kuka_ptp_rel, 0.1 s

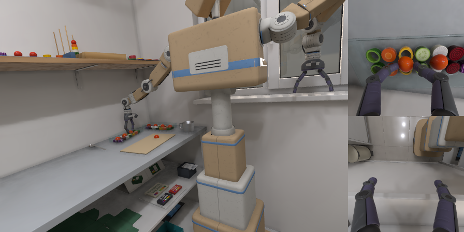R joints -32 128 14 138 -51 5 66, 248 -381 262, 0 0 -100, 0 100 0, 126, tips 0 -74 146, 0 74 147. L joints 4 49 93 26 22 -70 -99, 7 776 38, -1 5 -100, -97 -23 0, 31, tips 0 24 146, 0 -24 147. Torso joints 692. Base. Camera -914 -373 381, 78 59 -18, 58 -81 -12

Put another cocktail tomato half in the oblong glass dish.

L: PTP_REL {A1 -0.02, A2 0.03, A3 0.01, A4 -0.06, A5 -0.06, A6 0.03, A7 0.06}
L: GRIP(15.9)
